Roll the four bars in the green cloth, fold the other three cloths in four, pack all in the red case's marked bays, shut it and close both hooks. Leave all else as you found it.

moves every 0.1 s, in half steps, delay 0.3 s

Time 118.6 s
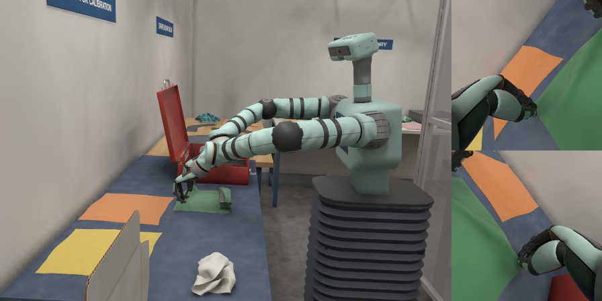C514 R471627632496600499401496489000t513537602i518547604m504545604e546558684 L468627583496600501598504483000t512465605i518458605m503459605e547559533

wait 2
Lt500498499
Li499499500
hold
Lt500497499i499500500
Lt501496499i500501500
hold
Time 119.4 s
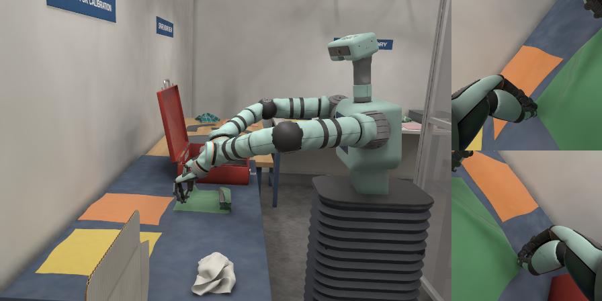C514 R471627632496600499401496489000t513537602i518547604m504545604e546558684 L468627583496600501598504483000t512465604i518459605m503459605e547559533

hold
Li500501499
hold
Lt500496499i500502499
Lt500496498
Lt500497499
L501498502t500502499i500499500m500498500
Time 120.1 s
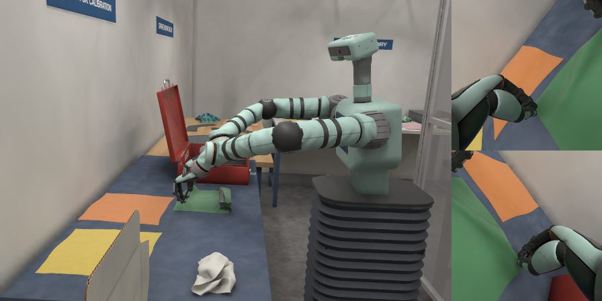C514 R471627632496600499401496489000t513537602i518547604m504545604e546558684 L468627583496600501598504483000t512464604i518457605m503459605e547559533

L497500503t500506500i501495500m500494500
L497502503t500510500i500490500m500490500
L496504501t500506500i499494500m500494500
L496504501t500509500i499491500m500492500
L497506503499500498500t501505500i499496500
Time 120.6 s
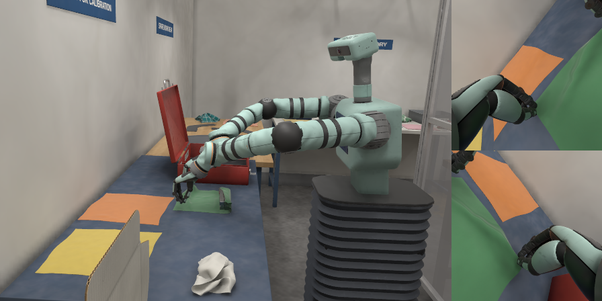C514 R471627632496600499401496489000t513537602i518547604m504545604e546558684 L467627583496600501598504483000t512465604i519456606m503458605e547559534

L497506503t501506501i500494500m500494501
L499508503i499497500
L501512502
L503514501
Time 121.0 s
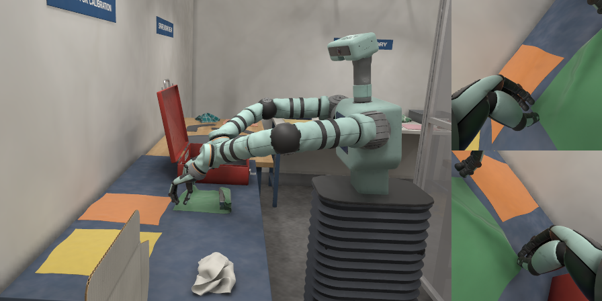C514 R471627632496600499401496489000t513537602i518547604m504545604e546558684 L466629583497600501598503483016t512475604i518446605m503447605e546561536

L502512499
L502508499
hold
hold
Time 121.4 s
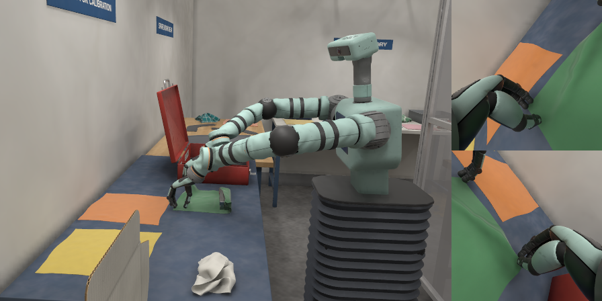C514 R471627632496600499401496489000t513537602i518547604m504545604e546558684 L465632583498600500598502483022t513478605i517443605m503444606e546563537

hold
hold
hold
Lt500499500
hold
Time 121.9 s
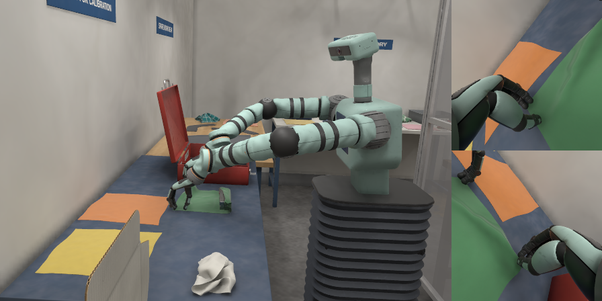C514 R471627632496600499401496489000t513537602i518547604m504545604e546558684 L465633583498600500598503483022t513478605i517443605m503444606e546564537

Lt500498500i500502500m500501500
L504502500
Lt500497500i500503500m500502500
L506502500t501495499i500503499m501503499
Lt501491498i500505499m501504499
L504502500t501488497i500506498m500504498
L504500500m500503499
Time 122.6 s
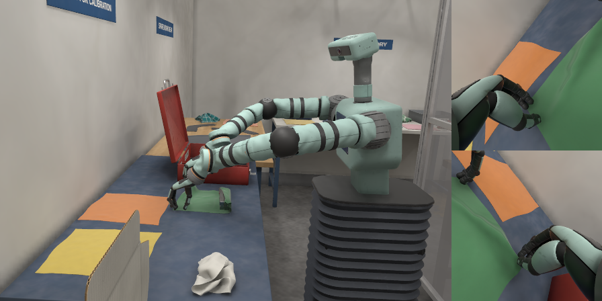C514 R471627632496600499401496489000t513537602i518547604m504545604e546558684 L465633583497600500598503483018t512476605i517446605m503445606e546564537

L506498500i500504499m500503499
hold
L507498501t500498500
L507496501i500502500m500501500
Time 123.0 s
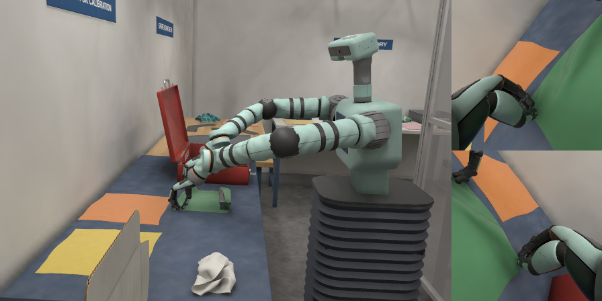C514 R471627632496600499401496489000t513537602i518547604m504545604e546558684 L466634583498600500598503483002t513466602i517452603m504450604e546564537

L507496501t500498500
Lt500498499m500502500
L506498500t500497499i500502499m500502500
Lm500502500
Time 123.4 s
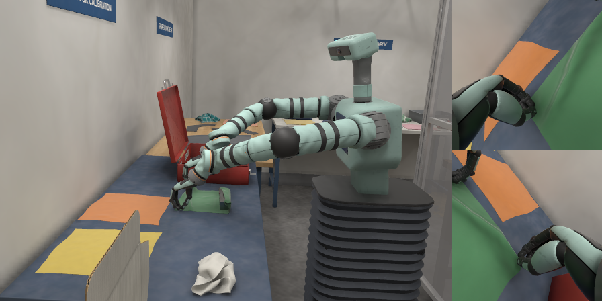C514 R471627632496600499401496489000t513537602i518547604m504545604e546558684 L467634583497600500598503483000t513464602i517453604m504451604e546564536

Li500503499
L507496501
hold
hold
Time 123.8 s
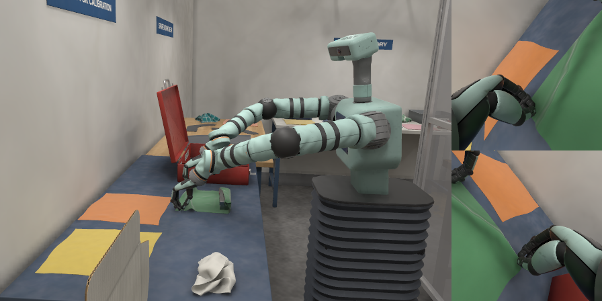C514 R471627632496600499401496489000t513537602i518547604m504545604e546558684 L467634583497600500598503483000t513463602i517454603m504454604e546564535

Lm500501500
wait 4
L503498501
hold
Lt501497499
L503492501
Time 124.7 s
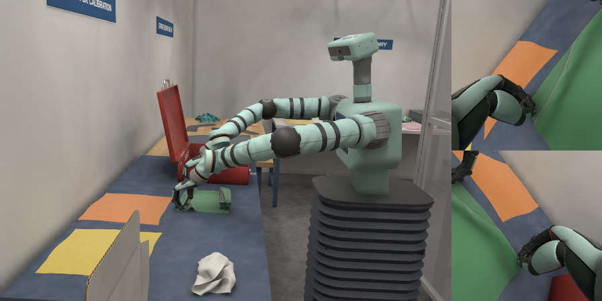C514 R471627632496600499401496489000t513537602i518547604m504545604e546558684 L467634583497600500598503483000t513463602i517454604m504455604e546563535

L504484500
L507478501501500502500
L509474501
L507472501t499503503i500500502m500502502
L507474501
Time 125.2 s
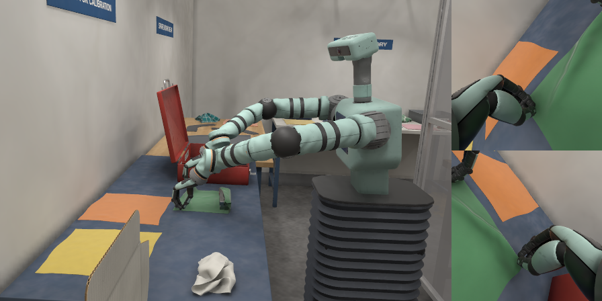C514 R471627632496600499401496489000t513537602i518547604m504545604e546558684 L468633583497600500598503483000t513463602i517454604m504455604e547563535

L505480502t500501502i500502501m500503501
Lt500499500i500504500m500501500
Lt501495499i500504499m500502499
Lt501491497i500506498m500503499
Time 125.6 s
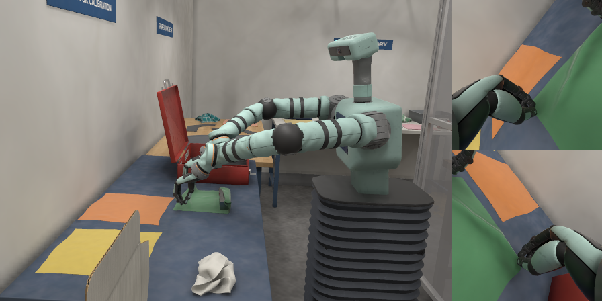C514 R471627632496600499401496489000t513537602i518547604m504545604e546558684 L469628582496600501598504483000t513465604i517454605m504456605e547560533

Lt501490496i500506497m500504498
Lt500496499i500502499m500502500
hold
hold
L501498502t501497499m500501499
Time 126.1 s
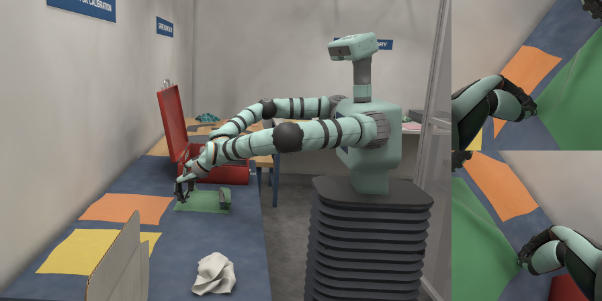C514 R471627632496600499401496489000t513537602i518547604m504545604e546558684 L469627583497600501598503483000t512463604i518456605m504458605e547559532

L499498503t501499499i500501499m500499499
L497500503t500507500i500495500m500492500
L495500504t500503500i500499500m500496500
L495502504t500508500i500494500m500492500
L494502502t500503500i500497500m500497500
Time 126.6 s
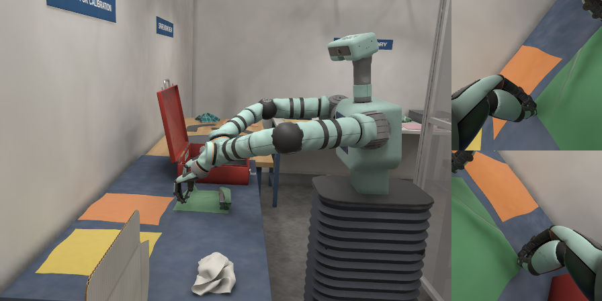C514 R471627632496600499401496489000t513537602i518547604m504545604e546558684 L468627583497600501598503483000t513464604i518456605m504457605e547560533

L495502504t500508500i500492500m500493500
L495502504t500503500i500497500m500498500
L497504503t500507500i500493500m500493500
L499506503t500508500i500492500m500492500
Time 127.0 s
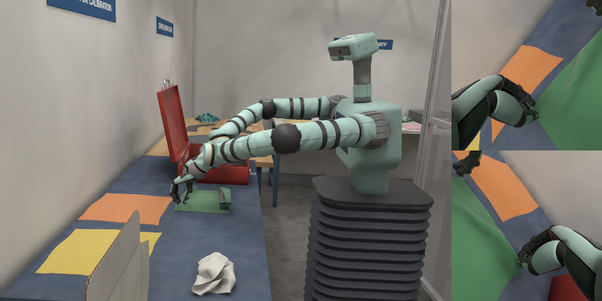C514 R471627632496600499401496489000t513537602i518547604m504545604e546558684 L466629583497600501598503483008t512471604i518451605m503450605e546561535

L501508502
L503510501
L503512501
L503512501
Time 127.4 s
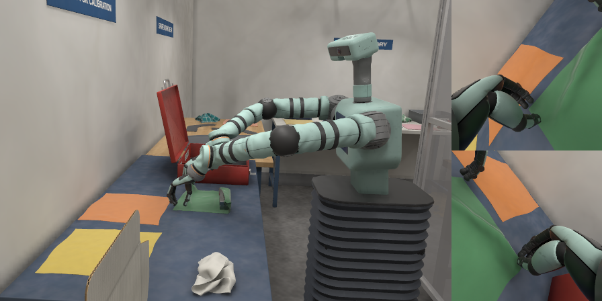C514 R471627632496600499401496489000t513537602i518547604m504545604e546558684 L465630584497600501598503483024t512479604i518442605m503442605e546562536

L503506501
L503500501
L503500501499500498500
hold
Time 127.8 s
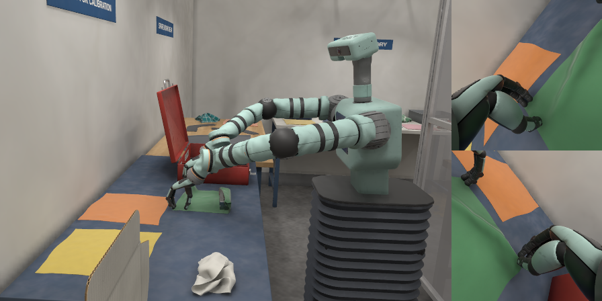C514 R471627632496600499401496489000t513537602i518547604m504545604e546558684 L465633584497600501598503483029t512481604i518440605m503440605e546564537

hold
hold
hold
Lt501500501
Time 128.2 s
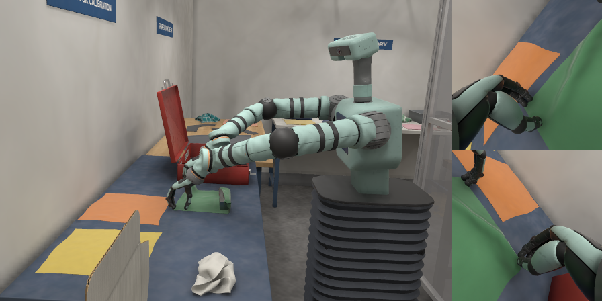C514 R471627632496600499401496489000t513537602i518547604m504545604e546558684 L465633584498600500598502483029t512481605i518440605m503440605e545565538

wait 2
Lt501498500
L504502500t501494499i499503500m500502500
L506502500t500498499i500501500
Lt500497499m500501500
L504500500t500494499i500503500m500502500
L507500501t500498500i500504500m500504500
Lt500499501i500504500
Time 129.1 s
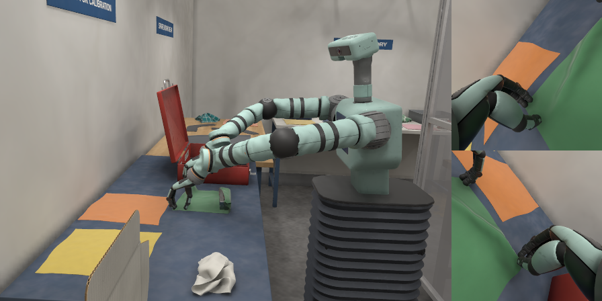C514 R471627632496600499401496489000t513537602i518547604m504545604e546558684 L465634584498600500598502483024t513478604i518441605m503441605e546565537

L506500500t501500500i500501500m500501500
Lt501495499i500504499m500502499
L506500500t501491498i499506498m500503499
Lt501492498
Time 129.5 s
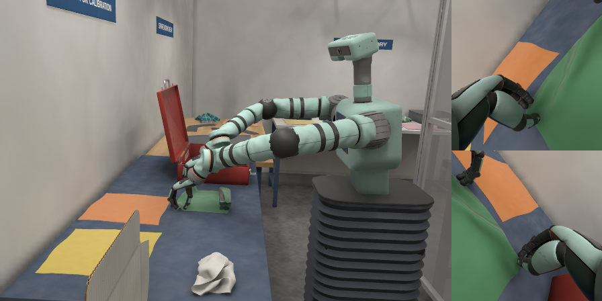C514 R471627632496600499401496489000t513537602i518547604m504545604e546558684 L466634584498600501598502483018t512475604i518445605m504445605e546564537

L504500500
L504498500t500496499i500502500m500502500
L506498500
L506498500i500502500
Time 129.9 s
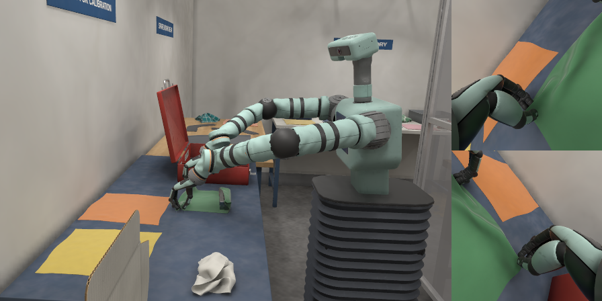C514 R471627632496600499401496489000t513537602i518547604m504545604e546558684 L466634583498600500598502483006t514467602i517450603m504447604e546564536

L507498501t500498500i500502500m500501500
L507498501i500502500m500502500
Li500502500
L504498500t500498500m500502500
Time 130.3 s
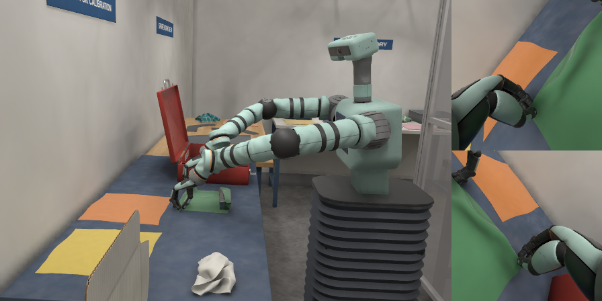C514 R471627632496600499401496489000t513537602i518547604m504545604e546558684 L467634583498600500598502483002t514465602i517452603m504449604e546564536

L506498500t500497499i500503499
Lm500502500
Lt500497499
hold
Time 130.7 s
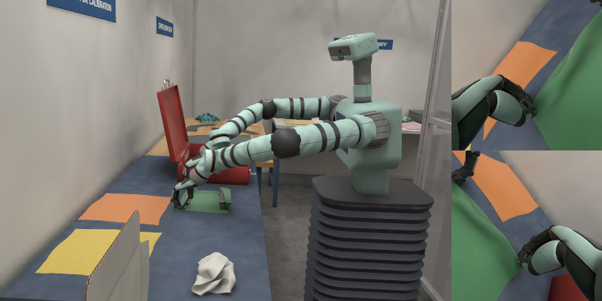C514 R471627632496600499401496489000t513537602i518547604m504545604e546558684 L467634583498600501598502483000t514464602i517452604m504451604e546564535

Li500503499
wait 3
L505492502i500504499
L507482501
L507474501501500502500m500501500
L507472501t500496499
L509474501
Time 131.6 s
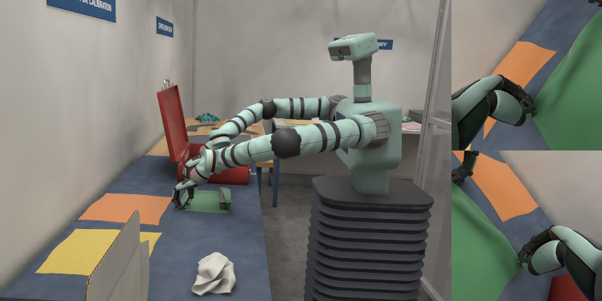C514 R471627632496600499401496489000t513537602i518547604m504545604e546558684 L468634583498600500598502483000t514464602i517453604m504453604e547564535

L507478501
L505486502i500504499
Lm500501500
hold
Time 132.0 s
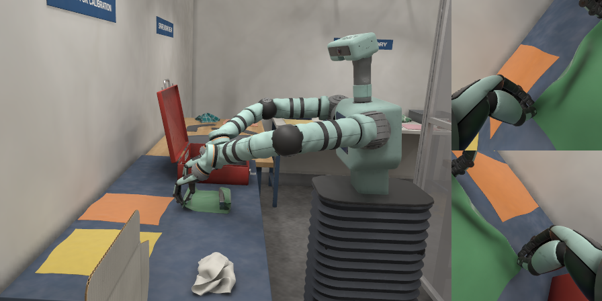C514 R471627632496600499401496489000t513537602i518547604m504545604e546558684 L469629583497600501598503483000t513464602i517453604m504453604e547561533

L503496501t500495499
Li500505498
Lt500495498m500502499
Lt500495498
hold
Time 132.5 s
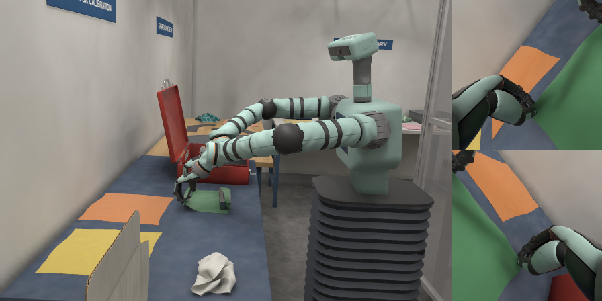C514 R471627632496600499401496489000t513537602i518547604m504545604e546558684 L469627583497600501598503483000t513464603i518453604m504454604e547560532

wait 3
R505494502 L505494502
R511484500 L512484502
R519474499 L517472500
R525464499 L525462499
R530458499 L532456498
R532458498 L533456497e509470484
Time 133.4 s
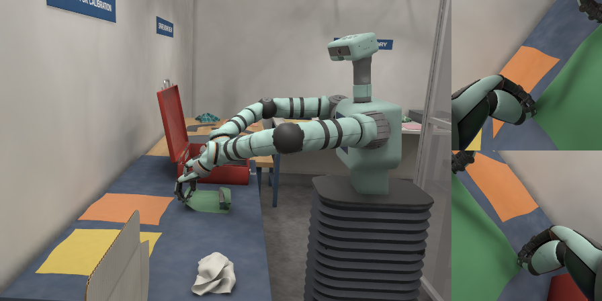C514 R472626632496600499401496489000t513537602i518547604m504545604e546557685 L470626583497600501598503483000t514464603i518453604m503454604e548559532

R533464497 L534462499e512470482
R536470498 L539468500500500500500
R540474499 L540474499
R546476497 L548476500
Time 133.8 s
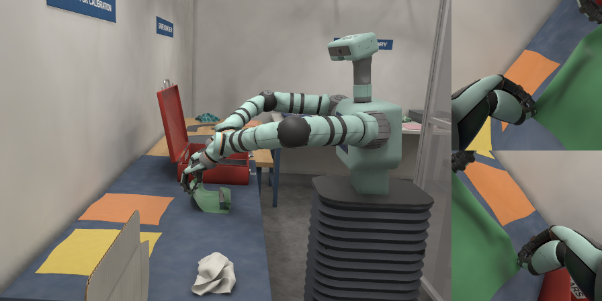C514 R477618631495600499401495489000t513537602i518547604m504545604e547550689 L476618583497600501598504483000t514464603i518453604m503454604e550553526

R551476497499498498500 L551476499
R551478497 L551478499500502500500
R549482498 L548482500
R543486500502498499500 L541484501499502498500
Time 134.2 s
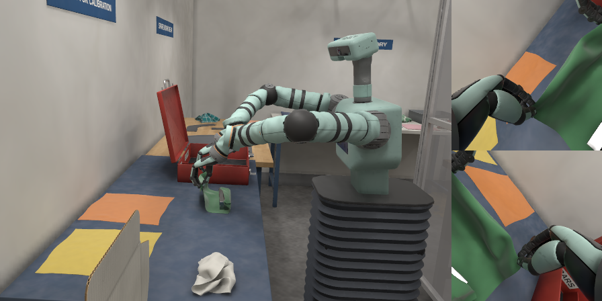C514 R486613630495600499401495489000t513537602i518547604m504545604e548543693 L485612582496600501598504483000t514464603i518453604m503454604e554549521

R534488499 L534488499
R518492501 L520492501
R507496501
hold
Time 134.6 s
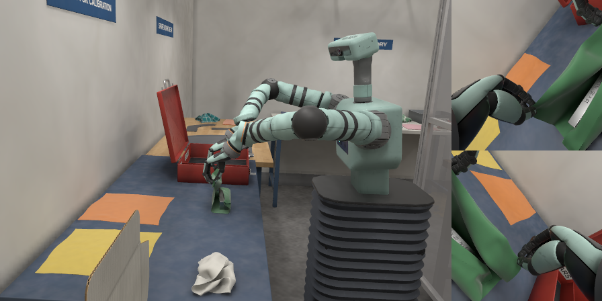C514 R496609630496600499401496487000t513537602i518547604m504545604e550538696 L495609582496600501598504482000t514464603i518453604m503454604e558546516

hold
hold
L504496500
hold
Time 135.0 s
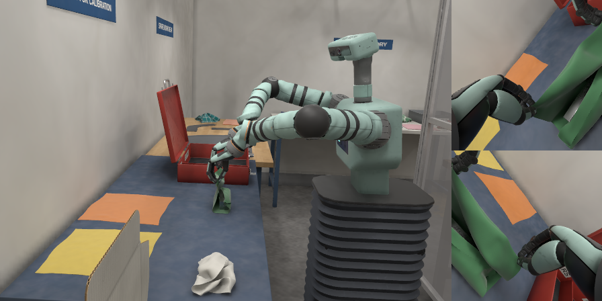C514 R498609629496600500401496487000t513537602i518547604m504545604e550537697 L497608582496600501598504481000t514464603i518453604m503454604e559545515

hold
hold
hold
hold
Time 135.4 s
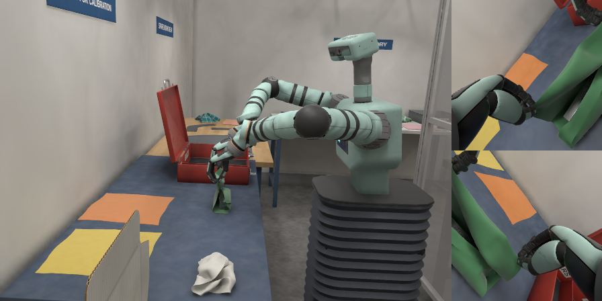C514 R498609629496600500401496487000t513537602i518547604m504545604e550537697 L497608582497600501598503481000t514464603i518453604m503454604e559545515

hold
R513498501 L513498501
R524500501 L524502501
R535500501 L534504499500502500500
R541500501500498500500 L540504499
R543502500 L540506499
R541504501 L540508499
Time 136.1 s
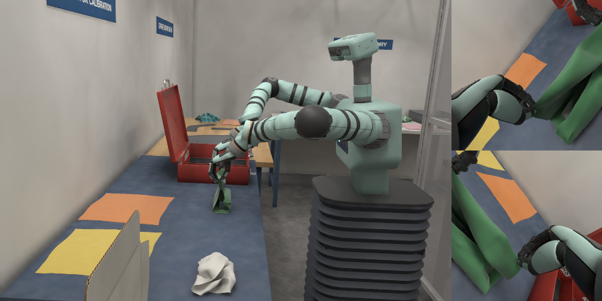C514 R500609629496600500401496487000t513537602i518547604m504545604e550536697 L499609582496600501598504481000t514464603i518453604m503454604e560545514

R539506500 L539510500500502500500
R534506499500498500500 L534512499e508502493
R532512500 L530514499e502502499
R530520501 L528518500500502500500
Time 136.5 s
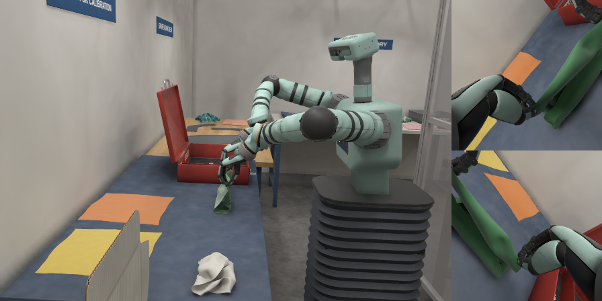C514 R509610629496600500401496486000t513537602i518547604m504545604e551535698 L508611581496600501598504480000t514464603i518453604m503454604e563546511

R524530501500498500500 L524526501
R522532500 L520526501498502501500
R522536500498498501500 L520530501499502503500
R517536500499498503500 L515530500
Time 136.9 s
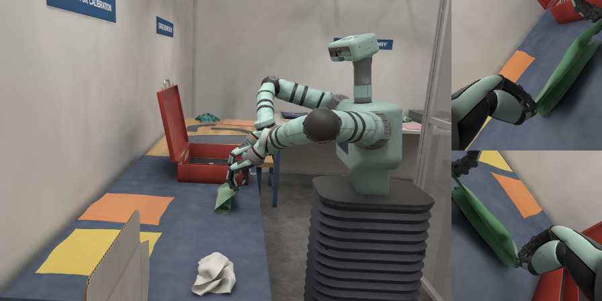C514 R516614629496600500401496485000t513537602i518547604m504545604e551536698 L514615580496600501598504479000t514464603i518453604m503454604e565547509

R511534500 L511530500501502502500
R507532501499498503500 L506530500
R505530502 L504530500501502502500
R505530502 L504528500
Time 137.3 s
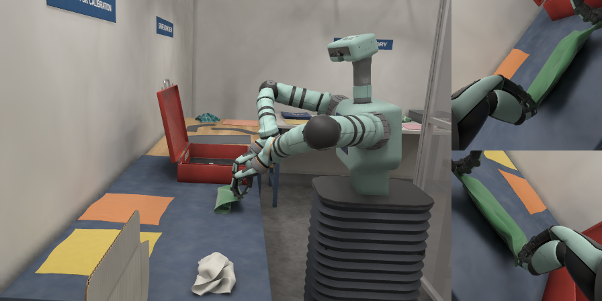C514 R519622628494600499401494484000t513537602i518547604m504545604e549541697 L518622580495600501597505478000t514464603i518453604m503454604e565551509

R505524502501498502500 L504522500501502502500
R505518502e499510492 L504518500
R504510500e499502492
R503500501498500501500
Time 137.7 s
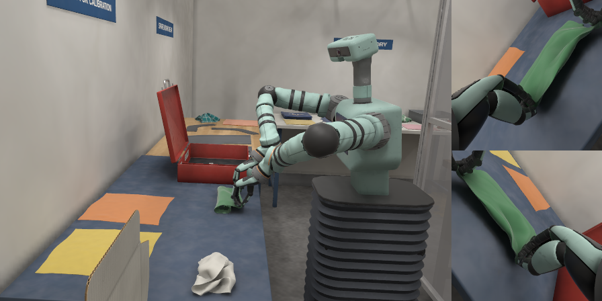C514 R520629628493600499402493483000t513537602i518547604m504545604e548546696 L518629580494600501597506477000t514464603i518453604m503454604e565556509

L503500501
R501496502
hold
hold
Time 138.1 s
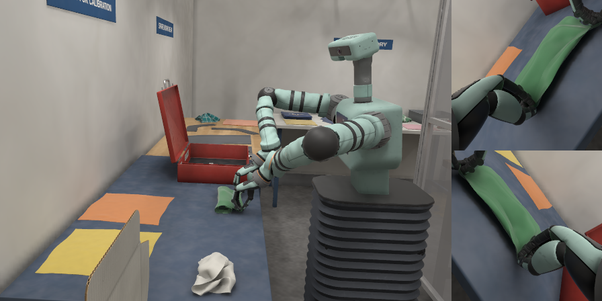C514 R521632628493600499402493482000t513537602i518547604m504545604e548548695 L519632580493600502597507476000t514464603i518453604m503454604e565558509

hold
R502498499
hold
hold
hold
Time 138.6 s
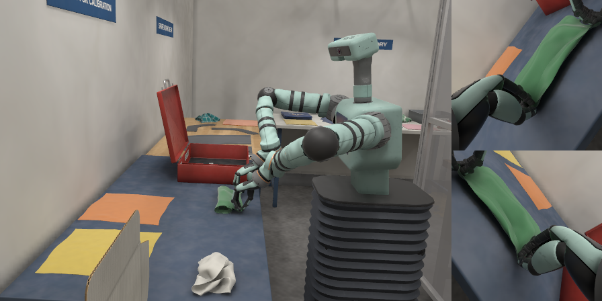C514 R520632628493600498402492482000t513537602i518547604m504545604e548548695 L519632580493600502597507476000t514464603i518453604m503454604e565558509

hold
hold
hold
hold
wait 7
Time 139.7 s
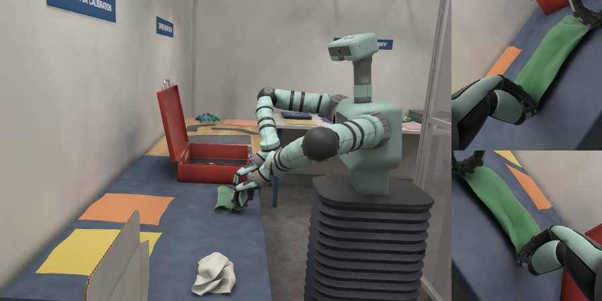C514 R520632628493600498402492482000t513537602i518547604m504545604e548548695 L519632580493600502597507476000t514464603i518453604m503454604e565558509

hold
hold
hold
hold
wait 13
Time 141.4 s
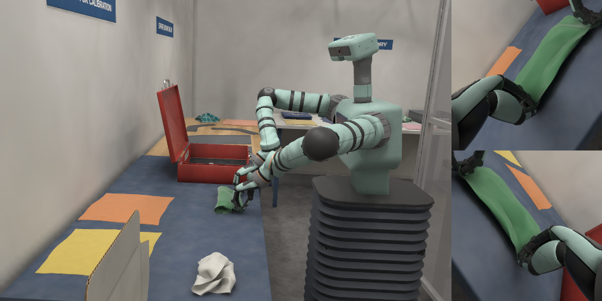C514 R520632628493600498402492482000t513537602i518547604m504545604e548548695 L519632580493600502597507476000t514464603i518453604m503454604e565558509

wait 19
R501496502t500504499i499496499 Li499505499m500501500
Rt500498501i500499500m500502501 L503496501t500501500i499501500m500498501
R501496502t500491502i500504501m500506502 Lt499508501i499497500m500495501
R501496502501500497500t500491502 L504496500499500498500t499508502i500496501
R499496503t500488501i500509500m500508500 Lt499512502i500491501m500492501
R500494504t500496500i500502500m500502500 L502494499499500498500t500505501i500496501m500497501
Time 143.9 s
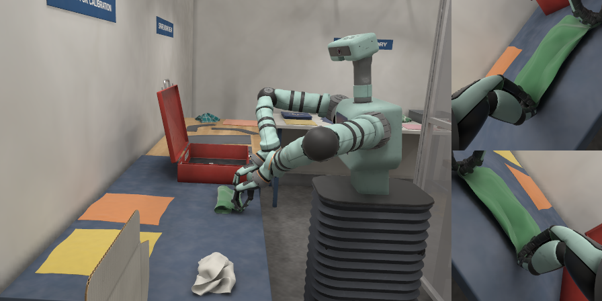C514 R520632628493600498402492482000t513536603i518547605m504546604e548548695 L519632580493600502597507476000t513465603i518453605m503453604e565558509

R500490511501498497500t500493500i500506500m500506500 L501492491499500498500t500508500i500493500m500493500
R500488517500496496500t500498500i500502500m500502500 L499488481499498496500t500501500i500500499m500499500
R501484523500496496500t500496500i500504500m500504500 L499482477499498496500t500506500i500495500m500494500
R501478530500496496500t500497500 L497476477499498496500t500502500i500499500m500499500
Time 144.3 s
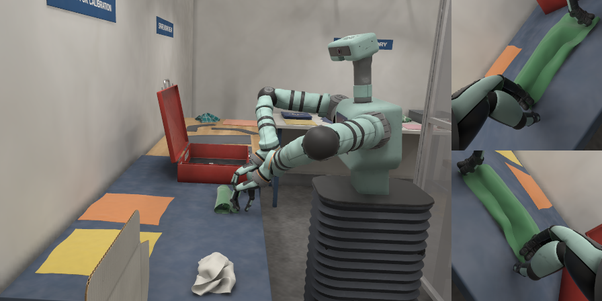C514 R520632629494600499402494482015t513526604i518553605m504553605e548547695 L519631579495600502597505476016t512475605i517446606m503447606e565557508

R499472529500496496500m500502500 L493468492498496494500t500507500i500493500m500493500
R495468526501498493500i500501500 L487460512497494493500t500501500i500499500m500499500
R490460523501500493500 L482452525497492493500t500506500i500494500m500494500
R488454524501502493500 L476448531499490492500t500501500i500499500m500499500
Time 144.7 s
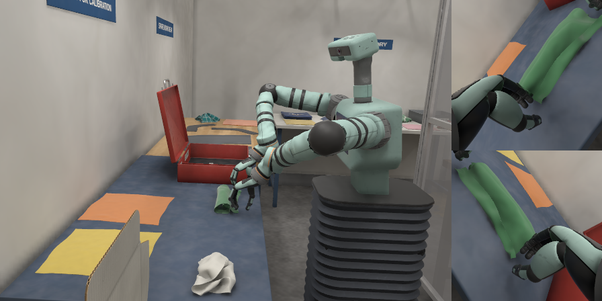C514 R520628634498600499402498479023t513522604i518557605m503557605e550544701 L518628574498600501597502478024t512479605i518442605m503442605e568554506

R490452523501500493500 L476454536500488494500t500507500i500493500m500493500e467470537
R491454521501500493500 L476466542499488498500t501501500i500499500m500499500
R491460516501500493500 L477484550498488501500t501506500i500494500m500494500
R491468514502500495500 L480498558499488503500t500502500i500499500m500499500
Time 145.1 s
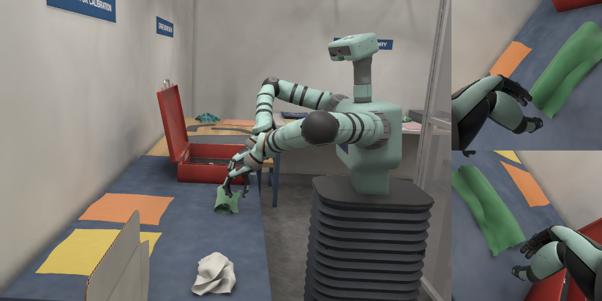C514 R517620639503600500402503479024t513521604i518557605m503558605e553537706 L513618579504600500599496484033t512483605i518438605m503438606e564548510

R495480509501500497500 L479502566500488504500t500507500i500493500m500494500
L481506570500488506500t500502500i500499500m500499500
R503496501 L485506564501488508500t500506500i500494500m500494500
L489504554500490506500t500508500i500493500m500492500
